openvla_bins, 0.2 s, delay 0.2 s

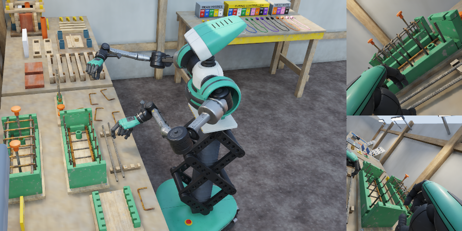R -439 -197 2135, -18 98 -2, -13 -4 -99, 9, tips 18 30 106, 18 64 108, 6 43 74, -10 40 66, -21 39 60. L -271 106 1959, -36 83 43, 88 15 45, 48, tips 15 -15 125, 24 -78 125, 7 -78 125, -10 -40 66, -21 -39 60. Base. Camera 1284, 7 -83 -55

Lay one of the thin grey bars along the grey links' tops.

128 128 128 128 128 128 24 128 128 128 128 128 128 128 128 128 128 128 128 128 128 128 119 143 139 128 128 128 92 128 126 128 128 130 128 128 130 128 128 128 128 128 128 128 128 128 128
